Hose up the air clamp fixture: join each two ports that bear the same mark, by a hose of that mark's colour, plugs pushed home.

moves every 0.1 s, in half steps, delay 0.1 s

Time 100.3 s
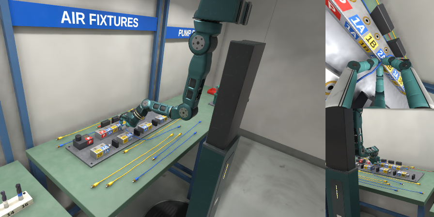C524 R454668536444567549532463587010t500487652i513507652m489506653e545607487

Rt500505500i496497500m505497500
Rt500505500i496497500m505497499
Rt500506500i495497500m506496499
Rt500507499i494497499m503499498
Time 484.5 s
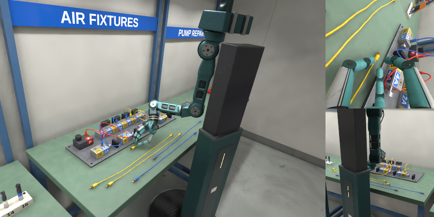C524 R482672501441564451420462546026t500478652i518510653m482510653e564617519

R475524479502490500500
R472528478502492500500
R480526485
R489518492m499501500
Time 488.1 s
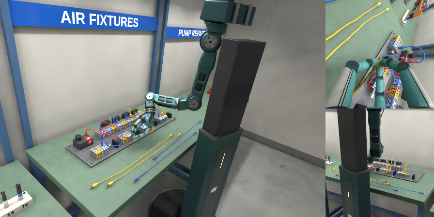C524 R477659497444564448418462542008t500485652i507504650m489506651e559607521

R514448510500514498500
R518426524503532495500
R518418540505550491500t500505499i499500500m505497498
R507430562506564485500t500505498i498499499m506496497
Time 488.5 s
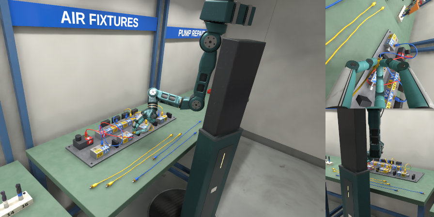C524 R478650500439566456422462550008t500485652i507504650m489506651e564608519

R491456578509568478500t500506497i497498498m507496496
R473502593510562472500t500507497i496498498m508495496
R460542601507548467500t500508496m509494495
R457570595503530465500t500507497m508495496
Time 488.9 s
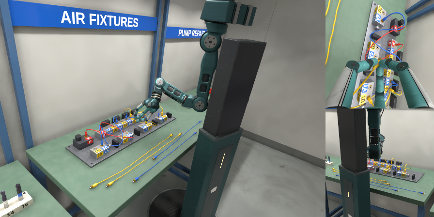C524 R477642516437577489447468578005t500485652i505503648m489506651e566608519

R463580578501516467500i498499499m509495496
R479580552501506478500t500508497m510494495
R492568527500502488500
R501552510
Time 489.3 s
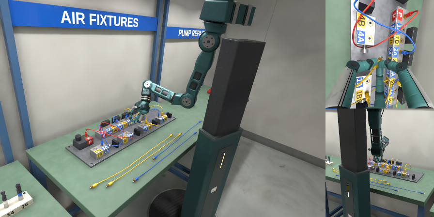C524 R470658532455589498453477585004t500485652i503502648m490506652e550606525

R504532501
R506518499t500506497i501500500m507496496
R502510500t500503498i504502502m504498498
Rt500502499i505503503m503498499
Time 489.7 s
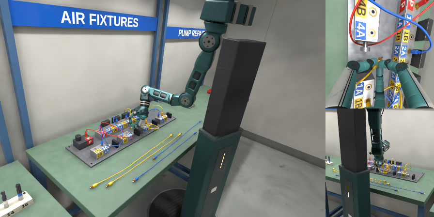C524 R471666534456590499453478585004t500486652i503502648m489506652e549606525

R500500500
Rt500503498
Rt500504498i500500499m504498498
Ri500500499
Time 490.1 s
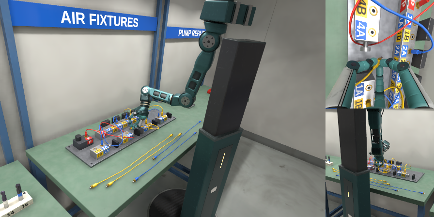C524 R471666534456590499453478585008t500485652i508505651m489506652e549606525

hold
hold
R502502498t500503499i501500501m503498498
R504506497
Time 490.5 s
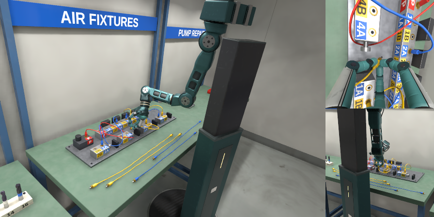C524 R471666534456590499453478585008t500485652i508504650m489506652e549606525

R506508497
R506510499
R508512499
R508512499
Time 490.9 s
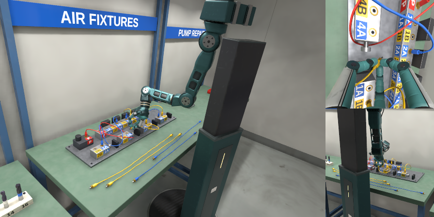C524 R471667534455590499453478585008t500485652i508505651m489506652e549606525

R510514499t500502499m503499499
Ri501500500
R510514497t500501500
hold
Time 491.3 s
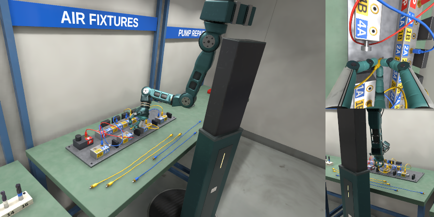C524 R471668534456590499453478585010t500486652i509505651m487507652e550606525

R504502497
Rm504499499
Rt500500499i497499499m503499499
Ri497499499m503500499
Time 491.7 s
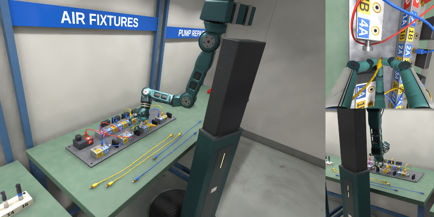C524 R472669534456590499453478585011t500486652i512507652m488507652e550606525

Rt500503499i492496496m507498497
Rt500514494i482490489m518489489
Rt500524486i470483476m530483476
Rt500529479i464479466m536479466
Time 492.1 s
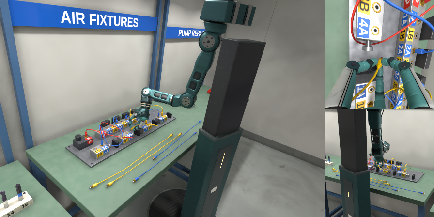C524 R472669534456590499453478585009t500487651i511506652m489506652e550606525

hold
Rt500528480i465480467m535480467
R500496500
R494480499
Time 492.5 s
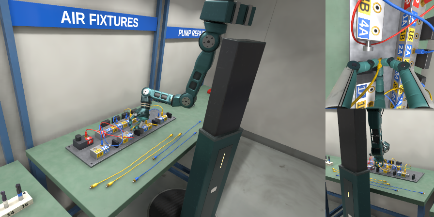C524 R472669534456590499453478585006t500488650i510506651m491505651e550606525

R488456498502500502500t500525483i467481471m533481471
R491428491505498509500t500520488i473485479m527485479
R501406480509496517500t500519488i474485480m526485480
R515386463517490530500t500521487i473484478m528484478
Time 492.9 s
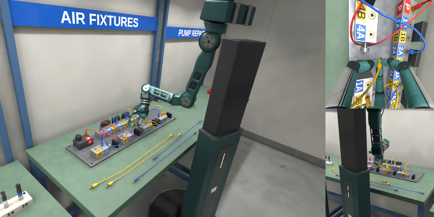C524 R470660533454589500453476585006t500488651i510506651m491505651e550606524

R522376454526482543500t500524485i469483474m531483474
R508390460537466545500t500527482i467481470m534481470
R486414472544454540500t500528480i465480467m535480467
R464440487551446531500t500528481i465480468
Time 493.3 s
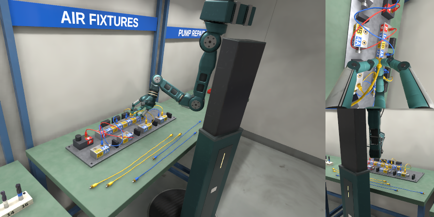C524 R473636525432573506452450572006t500488651i510506651m491505651e563608520

R451462499552442525500
R442476506553440516500
R439484511554440510500t500525483i468482472m532482472
R439486513555440506500t500528481i466480468m535480468
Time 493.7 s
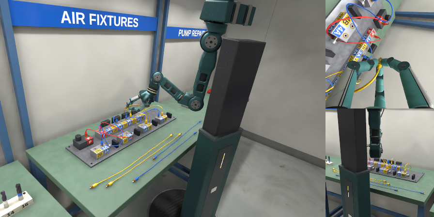C524 R463627524418558499444421526006t500488651i510506651m491505651e560607520

R438488517557440500500
R438488519556440494500
R438488519555440490500
R440486517554442484500
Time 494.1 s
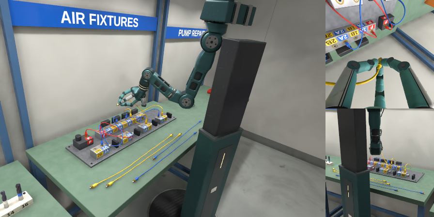C524 R450624527421560487446422469006t500488651i510506651m491505651e545605522

R444484516553442478500
R449484513552444472500
R455486513552446466500
R461496510549448462500
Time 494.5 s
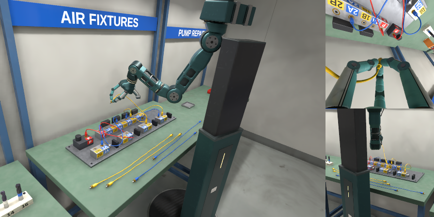C524 R439622530438576482460450423006t500488651i510506651m491505651e526599522

R469512509549448460500
R479550509547450461500
R489584508545456461500
R505610505534466469500
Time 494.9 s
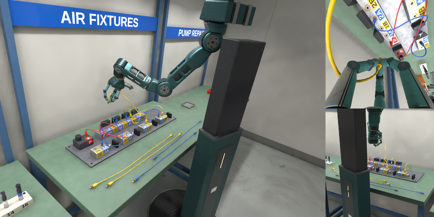C524 R432625533466594495486489402006t500488651i510506651m491505651e512590519

R514620500523474478500
R516612500511486490500
R512590500504496497500
R512562500
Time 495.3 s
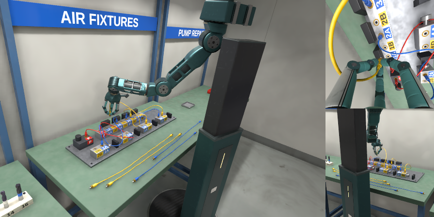C524 R434648534483598508506509401006t500488651i510506651m491505651e511589516

R512540498
R508520497t500526483i467481471m533481471
R504510497t500521487i473484478m527484478
R502502500t500520488i474485480m526485480
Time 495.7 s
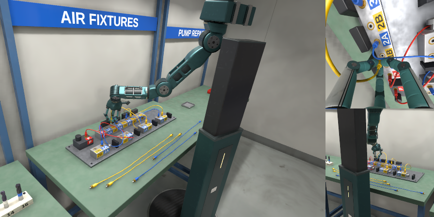C524 R436658533483598508505509401006t500488651i510506651m491505651e512590516

hold
hold
hold
hold
R500506498502508500500
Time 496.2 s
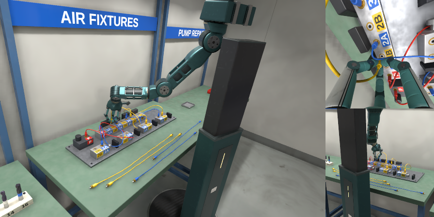C524 R437658533483598508505509401006t500488651i510506651m491505651e512590516

R499512496504514497500
R497512496502512498500
R498508498
hold
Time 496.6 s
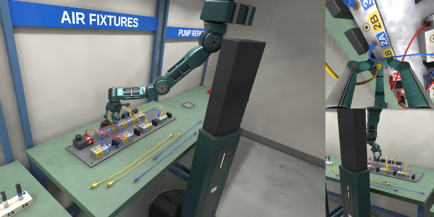C524 R436660533485598510498510401006t500488651i510506651m491505651e508587515

hold
hold
R500504500
R500508500
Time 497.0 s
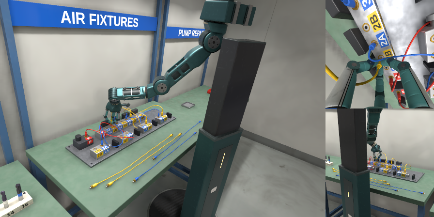C524 R436661533484598510498510401006t500488651i510506651m491505651e508587515

R500508500
R502508502
R502508502t500523486i471483476m529483476
R502510502t500526483i468481471m532481471
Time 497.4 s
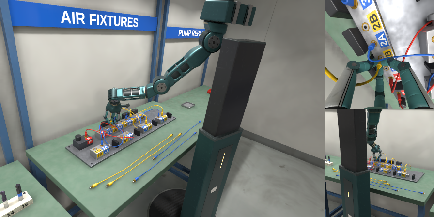C524 R436662533484598510498510401006t500488651i510506651m491505651e507586515

Rt500528480i465480467m535480467
hold
hold
R502508500501500504500t500528481
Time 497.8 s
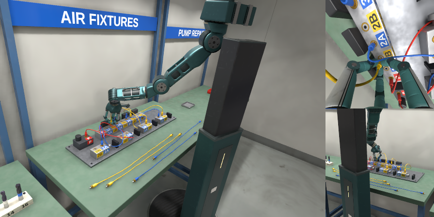C524 R436662533484598510498510401006t500488650i510506651m491505651e507586515

R502506502499500508500
R504506501498498512500
R502504502498498512500
R502506500
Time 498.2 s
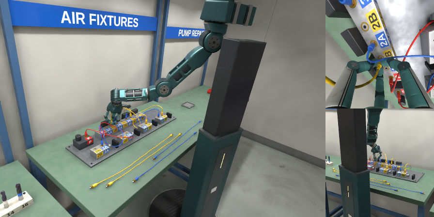C524 R437662533478597509498509400006t500488650i510506651m491505651e511589515

R500508500
hold
R498508500
hold
hold
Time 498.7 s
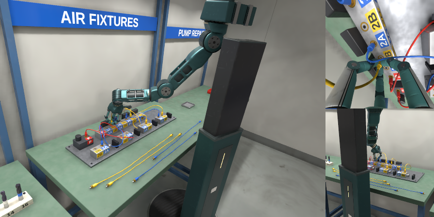C524 R437662533476597509498509400006t500488650i510506651m491505651e513591515

R498512500
R498518500
R500522500
R500528500498500500500
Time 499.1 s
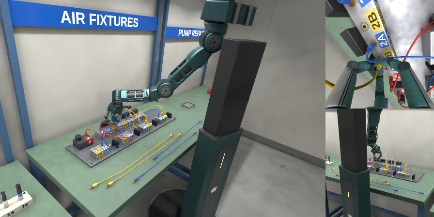C524 R437662533476597509498509400006t500488650i509505650m491505651e513591515

R498530500
R500532500
R500532502
R498534502
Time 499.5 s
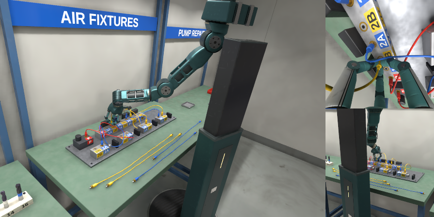C524 R437663533475596509498509400006t500488650i509505650m491505651e512590515

hold
R500526500
hold
R500524500
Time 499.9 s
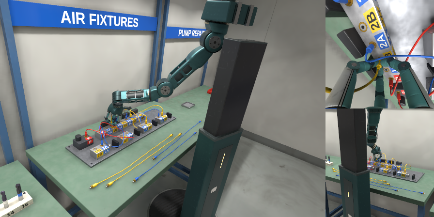C524 R437664533475596509498509400006t500488650i509505650m491505651e512590515

R500516500
R500508500
R500502500
R500498500
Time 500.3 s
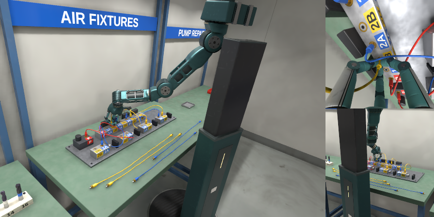C524 R437664533476597509498509400006t500488650i509505650m491505651e513590515

hold
Rt500526483i468481472m533481471
Rt500521487i473485479m527484478
Rt500520489i475485481m526485480
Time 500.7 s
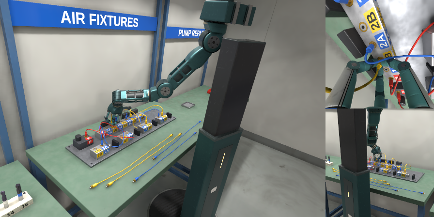C524 R437664533476597509498508400006t500488650i510506650m491505651e513591515

hold
Rt500520488
Rt500520488
R502500498t500514492i481489487m519489486
R504500497t500503498i495497497m505497496
R506500497t500495501i505503501m495503501
R506496497i506503501m494503501
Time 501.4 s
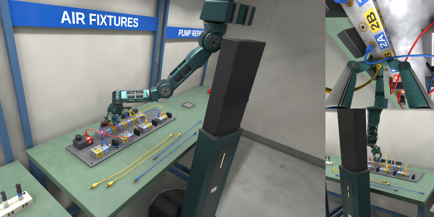C524 R437663533476597509498508400008t500486651i510506651m489506651e514591515

R506478497t500492501i510506501m491505501
R504456497t500492501i507504501
R511428492t500493501i504502501m496502500
R524408486
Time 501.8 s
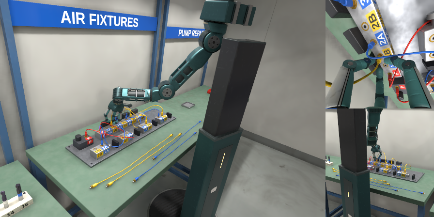C524 R438657532476597509498508400027t500478652i519511652m481511652e516593515

R545392473
R565390464502498498500m501500500
R589406461504488489500t500502500
R604432465509474478500t500503499
